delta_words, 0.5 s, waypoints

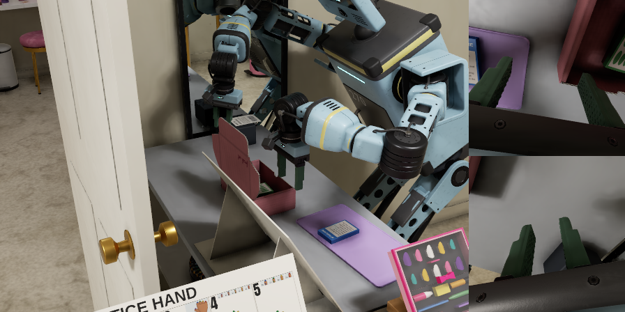R -62 711 1670, -6 99 13, -94 -10 33, 29. L 127 752 1368, -1 100 0, -46 0 89, 75. Base. Camera 875, -2 44 90, 100 3 0

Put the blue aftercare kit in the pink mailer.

R right 0 L right 131 down 36 near 89 ccw 1 B500500500
